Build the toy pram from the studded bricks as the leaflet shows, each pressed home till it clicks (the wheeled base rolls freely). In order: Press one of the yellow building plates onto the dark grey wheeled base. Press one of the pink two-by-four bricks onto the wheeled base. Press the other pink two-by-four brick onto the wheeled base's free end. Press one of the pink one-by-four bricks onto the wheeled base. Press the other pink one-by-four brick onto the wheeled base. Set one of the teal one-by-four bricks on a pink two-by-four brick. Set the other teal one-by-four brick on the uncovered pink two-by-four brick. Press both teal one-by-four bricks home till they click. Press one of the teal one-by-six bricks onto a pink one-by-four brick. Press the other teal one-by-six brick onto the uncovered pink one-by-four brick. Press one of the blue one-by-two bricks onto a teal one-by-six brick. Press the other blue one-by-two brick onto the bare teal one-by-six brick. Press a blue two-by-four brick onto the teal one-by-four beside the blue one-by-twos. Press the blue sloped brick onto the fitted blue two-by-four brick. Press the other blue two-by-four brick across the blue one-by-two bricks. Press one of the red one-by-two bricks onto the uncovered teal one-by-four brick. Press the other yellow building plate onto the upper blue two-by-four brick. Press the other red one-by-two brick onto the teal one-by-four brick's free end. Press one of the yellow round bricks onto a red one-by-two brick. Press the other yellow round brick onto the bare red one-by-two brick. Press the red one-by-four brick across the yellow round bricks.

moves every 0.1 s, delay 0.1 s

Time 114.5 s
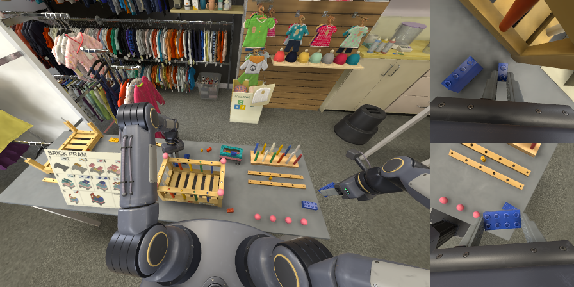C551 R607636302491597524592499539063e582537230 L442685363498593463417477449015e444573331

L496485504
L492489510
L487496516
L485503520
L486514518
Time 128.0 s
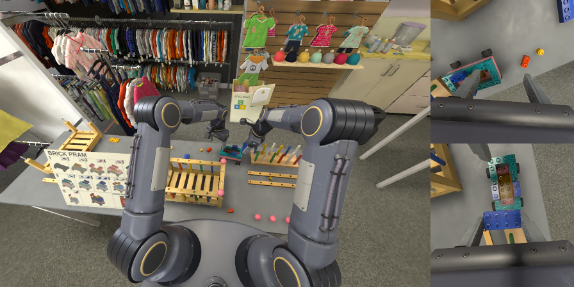C551 R538659369472596507527501596063e558553304 L502662377500600500418500557075e463562323

R494507505 L474500495500467500500
L474501495500467500500
R501499499501500500500 L474501495500467500500
L473502496500466500500
L473503496500467500500
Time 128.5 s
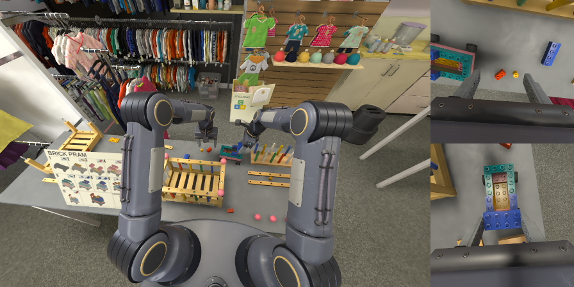C551 R535663373471595507523500597063e557557308 L488663376500600500400500500075e459557319

L474503496499467500500
R500499499 L474503496500467500500
L473504496500466500500
L473504495500466500500
L474504495500466500500
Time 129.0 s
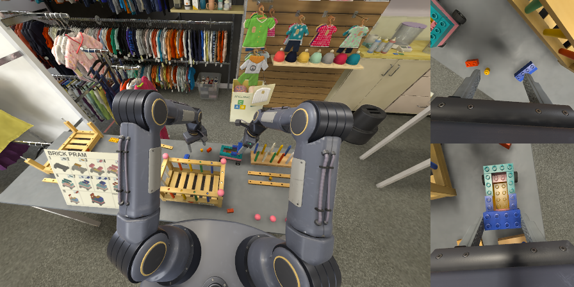C551 R535663373471595507523500597063e557557308 L474665374500600500418500443075e458555317

L474507495500466501500
L474512496500467501500
L476522496500470500500
L479530497500474500500
L485530497500481500500
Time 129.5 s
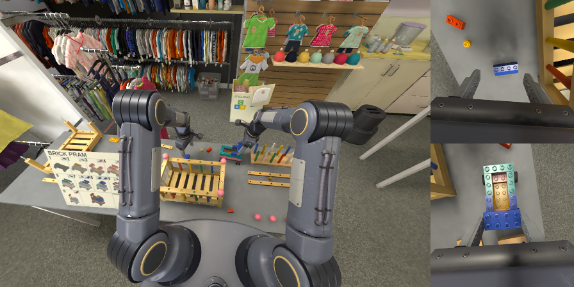C551 R535663373471595507523500597063e557557308 L461671372500600500464500407075e457556318

L492522498500490500500
L497512498
hold
hold
hold
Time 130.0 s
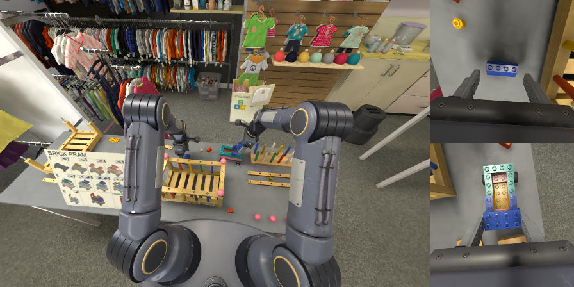C551 R535663373471595507523500597063e557557308 L456681372500600500482500402075e457561323

hold
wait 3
R502508498 L500504500
R503515497499500500500 L499509500
R502515498 L498513500
R499509499 L499514500
